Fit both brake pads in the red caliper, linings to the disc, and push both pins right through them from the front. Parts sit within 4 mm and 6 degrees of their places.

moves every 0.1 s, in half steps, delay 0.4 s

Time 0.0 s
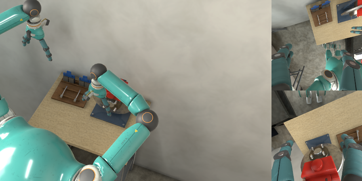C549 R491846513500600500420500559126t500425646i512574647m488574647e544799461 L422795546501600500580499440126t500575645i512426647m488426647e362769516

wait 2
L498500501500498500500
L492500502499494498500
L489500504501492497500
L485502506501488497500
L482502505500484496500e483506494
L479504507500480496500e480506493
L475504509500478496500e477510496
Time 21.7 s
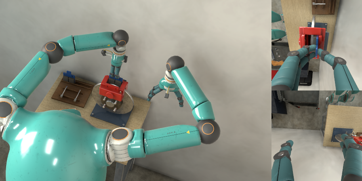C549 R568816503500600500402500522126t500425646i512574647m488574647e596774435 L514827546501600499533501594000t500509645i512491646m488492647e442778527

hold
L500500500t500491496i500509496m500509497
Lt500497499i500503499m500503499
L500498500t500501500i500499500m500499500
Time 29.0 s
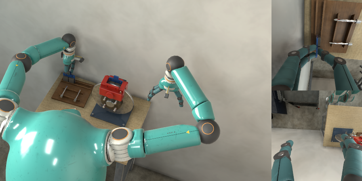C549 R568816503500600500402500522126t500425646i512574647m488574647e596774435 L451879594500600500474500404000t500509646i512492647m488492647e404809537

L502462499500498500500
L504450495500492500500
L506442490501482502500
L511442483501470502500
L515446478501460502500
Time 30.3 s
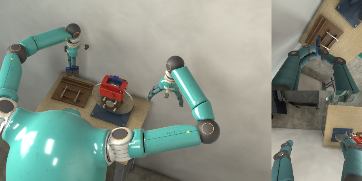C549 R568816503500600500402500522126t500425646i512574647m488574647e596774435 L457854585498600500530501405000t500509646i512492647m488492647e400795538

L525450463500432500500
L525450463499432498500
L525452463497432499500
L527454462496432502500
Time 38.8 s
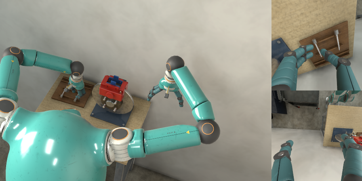C549 R568816503500600500402500522126t500425646i512574647m488574647e596774435 L464883559498599514424489565019t500518646i512483647m488483647e396800538

L496512489
L491522480e495504498
L490526474
L489530476500502500500
L492532482499502498500
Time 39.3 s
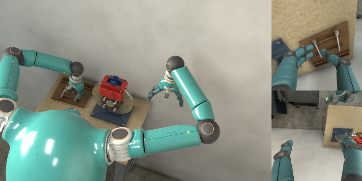C549 R568816503500600500402500522126t500425646i512574647m488574647e596774435 L464884559498599515425489565019t500518646i512483647m488483647e395801538

L496526493
L499518503
L501512506
L503506505
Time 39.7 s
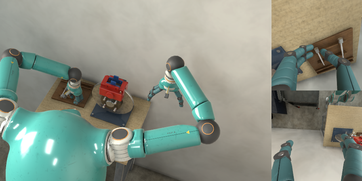C549 R568816503500600500402500522126t500425646i512574647m488574647e596774435 L462889554498599515425489565019t500518646i512483647m488483647e394803538

hold
hold
hold
L499500503503498501500t500494500i500506500m500505500
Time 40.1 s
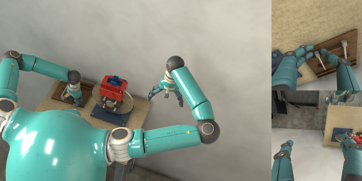C549 R568816503500600500402500522126t500425646i512574647m488574647e596774435 L462894554499599514425490565019t500518646i512483647m488483647e394806537

hold
L499500503t500494500i500506500m500505500
Lt500494500i500506500m500505500
Lt500494500i500506500m500503500
Lt500499499i500506499m500501499
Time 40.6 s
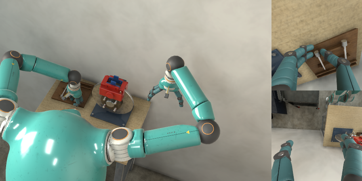C549 R568816503500600500402500522126t500425646i512574647m488574647e596774435 L462894555499599515424489565014t500516646i512485647m488485647e394806537

Lt500493497i500504498m500506498
Lt500484492i500510495m500514494
Lt500476486i500515491m500521490
Lt500475486i500515492m500523489
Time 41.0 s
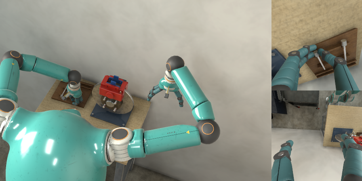C549 R568816503500600500402500522126t500425646i512574647m488574647e596774435 L462894555499599516424489565004t500511647i512492647m488487648e394806537

Lm500525488
L500498500t500478487
L500494500
L499490498
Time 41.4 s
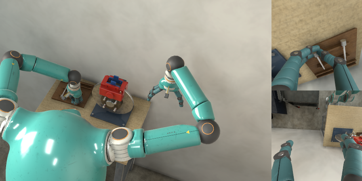C549 R568816503500600500402500522126t500425646i512574647m488574647e596774435 L462894555499599515424489565000t500507645i512501643m488487647e394806537

L498484492
L497478486
L495476478
L491480471
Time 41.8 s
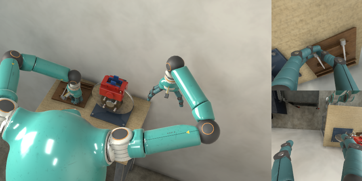C549 R568816503500600500402500522126t500425646i512574647m488574647e596774435 L462893555499599515425489565000t500507644i512502642m488487647e394806537

L493484474
L495490482
L499496489
hold
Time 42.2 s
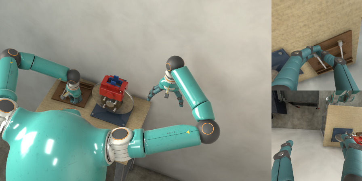C549 R568816503500600500402500522126t500425646i512574647m488574647e596774435 L461889551499599516425489565000t500507644i512502642m488487647e392803537

hold
Lt500479488m500526487
hold
L502492495
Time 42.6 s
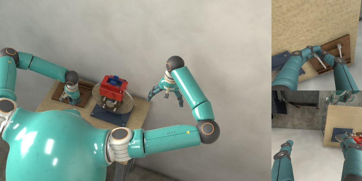C549 R568816503500600500402500522126t500425646i512574647m488574647e596774435 L460887548499599516424489565000t500507644i512502642m488487647e391802537

L505482488
L508468477500502500500e504476503
L509456467e505468502
L514440458500504500500e507464501
L518426449500506500500e511458499
L519422444500506500500e515454498
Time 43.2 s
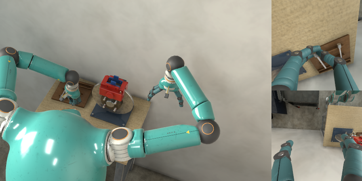C549 R568816503500600500402500522126t500425646i512574647m488574647e596774435 L460884546499599516425489565000t500507644i512502642m488487647e391801537

L523418442500504500500e520450498
L524420441500504500500
L530422442500506500500
L542430447500506500500
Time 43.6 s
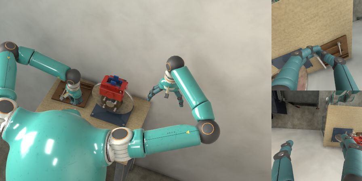C549 R568816503500600500402500522126t500425646i512574647m488574647e596774435 L463870535499599516427488568000t500507644i512502642m488487647e392793538

L554440452500506500500t500480489m500527486
L568448458500506500500
L580456463500506500500
L586464469500506500500e590472480
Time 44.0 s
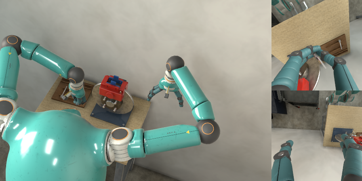C549 R568816503500600500402500522126t500425646i512574647m488574647e596774435 L469853523500599517430488571000t500507644i512502642m488487647e398782537

L587470475503506501500e588478477
L581476481502504499500e576488476
L569480489
L553486496500502500500
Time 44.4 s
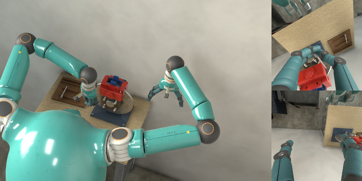C549 R568816503500600500402500522126t500425646i512574647m488574647e596774435 L485842513501599517434488574000t500507644i512502642m488487647e414775535

L537492500502504499500
L521496505
L511500508
hold
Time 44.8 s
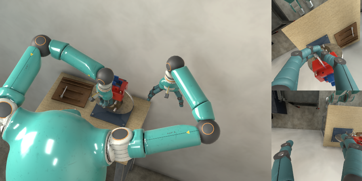C549 R568816503500600500402500522126t500425646i512574647m488574647e596774435 L501837510501599517435487575000t500507644i512502642m488487647e431772530

hold
hold
L498502501
L497504504499498498500
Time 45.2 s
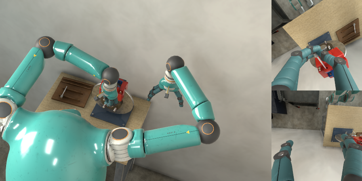C549 R568816503500600500402500522126t500425646i512574647m488574647e596774435 L505836510501598518437487576000t500507644i512502642m488487647e435772528

L498504505497496499500
L501504506
L504504507500500500500
L504504507
L503502505t500481490m500528485
